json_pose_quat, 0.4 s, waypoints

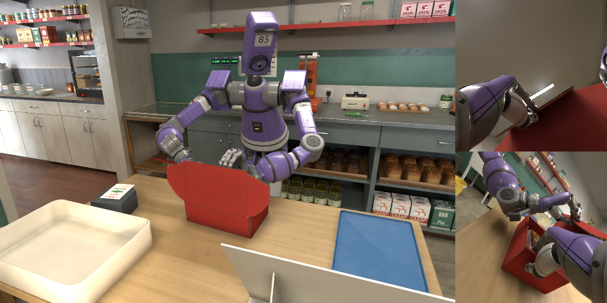R 610 -62 63, 23 26 -94, 22 92 31, 4, tips 15 37 124, 21 55 126, 4 58 126, -12 63 120. L 693 47 208, 99 -14 4, 4 0 -100, 2, tips 15 -34 124, 21 -51 126, 2 -52 125, -13 -50 122. Base. Camera 1509 366 580, -88 -32 -34, -33 94 -3
{"right": {"position": [0.610, -0.062, 0.063], "rotation": [0.100, 0.130, 0.976, 0.145], "gripper": 0.004, "thumb": [0.015, 0.037, 0.124], "index": [0.021, 0.055, 0.126], "middle": [0.004, 0.058, 0.126], "ring": [-0.012, 0.063, 0.120]}, "left": {"position": [0.693, 0.047, 0.208], "rotation": [0.476, -0.452, 0.524, -0.543], "gripper": 0.002, "thumb": [0.015, -0.034, 0.124], "index": [0.021, -0.051, 0.126], "middle": [0.002, -0.052, 0.125], "ring": [-0.013, -0.050, 0.122]}, "base": [0.000, 0.000, 0.000]}

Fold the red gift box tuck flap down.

{"right": {"rotation": [0.099, 0.131, 0.976, 0.146], "gripper": 0.000, "thumb": [0.021, 0.070, 0.107], "index": [0.019, 0.033, 0.115], "middle": [0.004, 0.045, 0.120], "ring": [-0.012, 0.061, 0.119]}, "left": {"position": [0.690, 0.054, 0.190], "rotation": [0.462, -0.466, 0.537, -0.530], "gripper": 0.009, "thumb": [0.015, -0.030, 0.123], "index": [0.021, -0.057, 0.126], "middle": [0.002, -0.057, 0.125], "ring": [-0.013, -0.055, 0.122]}}
